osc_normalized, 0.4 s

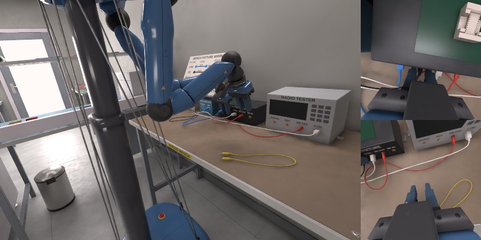R 399 -275 164, 41 -1 -91, 0 -100 0, 24. L 550 -29 60, 26 1 -97, 3 -100 0, 24. Base. Camera -255 -742 403, 52 79 -33, 81 -58 -11

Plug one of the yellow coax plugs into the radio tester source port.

[0.000, 0.000, 0.000, 0.000, 0.000, 0.000, 0.49, -0.021, 0.007, 0.080, 0.000, 0.000, 0.000, 0.49, 0.000, 0.000, 0.000]
